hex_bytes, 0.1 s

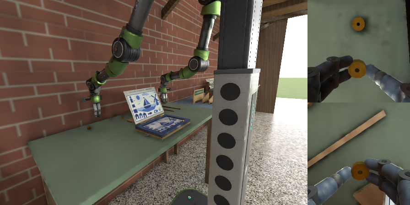R 81 266 1273, 1 100 0, 36 -1 -93, 17, tips 0 -18 145, 12 17 146, -12 17 146. L -402 266 922, 0 100 0, -48 0 88, 17, tips 0 17 145, 12 -17 146, -12 -17 146. Base. Camera 358, -1 21 98, 100 3 0

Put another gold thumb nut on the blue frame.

82387D809800800800FBE8008008008008008008008008007AE73A805801801830FB7800800800800800800800800800800800800
